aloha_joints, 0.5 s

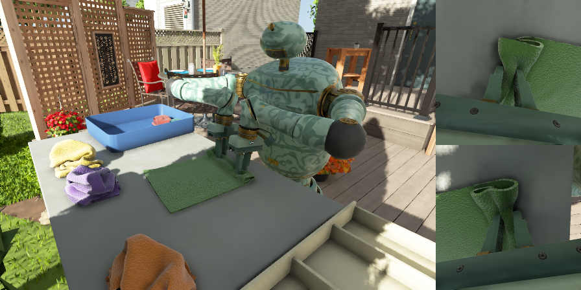R joints 110 26 -91 130 -131 106 163, 417 -54 822, 14 6 -99, -99 6 -13, 17. L joints 107 32 -88 127 117 -109 35, 443 85 822, 13 -4 -99, 99 -9 13, 18. Torso joints 151. Base. Camera 975 620 1232, -58 -72 -39, -78 62 1
[1.869, 0.559, -1.539, 2.223, 2.049, -1.911, 0.615, 0.16, 1.916, 0.457, -1.589, 2.261, -2.293, 1.847, 2.847, 0.16, 0.151, 0.000, 0.000, 0.000]

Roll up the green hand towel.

[1.872, 0.556, -1.534, 2.192, 2.072, -1.913, 0.589, 0.06, 1.914, 0.469, -1.579, 2.234, -2.268, 1.841, 2.814, 0.06, 0.151, 0.000, 0.000, 0.000]
